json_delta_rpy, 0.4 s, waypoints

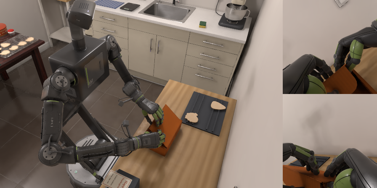R 517 -93 127, 4 86 -51, 93 15 33, 7, tips 13 34 124, 21 52 123, 4 61 125, -13 66 123, -27 65 111. L 484 -57 139, 45 -12 -88, -86 20 -47, 32, tips 15 -24 124, 21 -70 125, 4 -72 125, -12 -69 122, -28 -70 109. Base. Camera 724 -776 1012, -30 68 -66, 90 43 3

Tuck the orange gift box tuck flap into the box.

{"right": {"position": {"x": -3.9, "y": -1.1, "z": -1.4}, "rotation": {"roll": -0.6, "pitch": -6.9, "yaw": 1.3}, "grip": 0.12, "thumb": {"thumb_x": 0.2, "thumb_y": -3.1, "thumb_z": 0.1}, "index": {"index_x": 0.1, "index_y": 3.7, "index_z": 0.3}, "middle": {"middle_x": -0.1, "middle_y": 2.8, "middle_z": 0.3}, "ring": {"ring_x": -0.1, "ring_y": 2.9, "ring_z": 0.1}, "little": {"little_x": -0.3, "little_y": 2.9, "little_z": -0.1}}, "left": {"position": {"x": 4.2, "y": 1.1, "z": -3.4}, "rotation": {"roll": 0.1, "pitch": -0.2, "yaw": 0.1}, "grip": 0.29, "thumb": {"thumb_x": 0.0, "thumb_y": -3.4, "thumb_z": -0.2}, "index": {"index_x": 1.0, "index_y": -0.2, "index_z": 0.0}, "middle": {"middle_x": 0.0, "middle_y": 0.4, "middle_z": 0.1}, "ring": {"ring_x": 0.0, "ring_y": -0.6, "ring_z": 0.0}, "little": {"little_x": 0.1, "little_y": -0.5, "little_z": 0.0}}, "base": {"forward": 0.0, "left": -0.2, "turn_left": 0.0}}
